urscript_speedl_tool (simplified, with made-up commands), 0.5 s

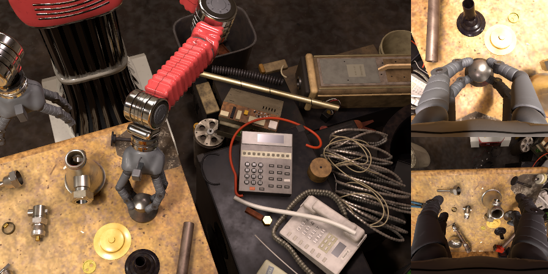R -344 965 512, 0 100 0, 95 0 32, 126, tips 18 -74 147, 18 74 147, -18 74 147, -18 -74 147. L -126 1126 397, -8 82 -57, -99 0 15, 22, tips 19 19 146, 18 -19 146, -18 -18 146, -18 18 146. Camera 2073, 2 89 45, 100 -2 0

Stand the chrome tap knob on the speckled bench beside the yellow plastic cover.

right: speedl(in_tool([0.000, 0.000, 0.000, 0.00, 0.00, 0.00]), a=5)
right: rq_move(0)
right: set_thumb([0.000, 0.000, 0.000])
right: set_index([0.000, 0.000, 0.000])
right: set_middle([0.000, 0.000, 0.000])
right: set_ring([0.000, 0.000, 0.000])
left: speedl(in_tool([0.000, 0.000, 0.002, 0.00, 0.00, 0.00]), a=5)
left: rq_move(179)
left: set_thumb([0.001, 0.046, 0.010])
left: set_index([-0.002, -0.057, 0.015])
left: set_middle([-0.002, -0.057, 0.015])
left: set_ring([-0.002, 0.057, 0.015])
